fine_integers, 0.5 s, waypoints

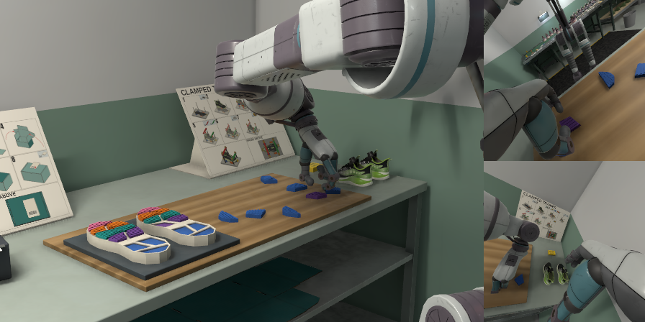R 651 -183 333, 0 0 -100, 100 0 0, 119, tips 21 -14 152, 30 130 154, 6 130 155. L 687 -7 39, -1 -1 -100, 93 36 -1, 19, tips 24 -31 133, 25 -86 135, 9 -54 93. Base. Camera -872 719 539, 92 -30 -24, -31 -95 0
65081,-18344,33318,22207,22204,3,11900,2127,-1355,15192,2995,12958,15361,573,13026,15452,68669,-729,3900,-17795,-25855,129,1929,2412,-3063,13318,2515,-8649,13504,876,-5415,9276,0,0,0

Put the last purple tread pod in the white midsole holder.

65067,-18320,33323,22210,22206,11,11900,2124,-1353,15192,2996,12954,15362,572,13023,15453,68746,-613,2423,-17907,-25808,78,1947,2413,-3043,13319,2503,-8653,13497,878,-5422,9221,10,-9,0
